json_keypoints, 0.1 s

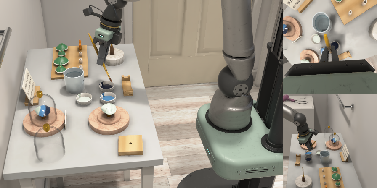R 478 -114 115, 26 8 -96, -45 -87 -19, 8. Camera 514 1023 777, -12 -81 -58, -99 14 1
{"arm": {"points": [446.3, -123.0, 230.7, 484.0, -101.3, 118.0, 471.2, -126.0, 112.5]}}

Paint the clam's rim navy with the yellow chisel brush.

{"arm": {"points": [440.6, -114.8, 232.4, 483.4, -103.2, 120.4, 476.3, -121.7, 117.6]}}
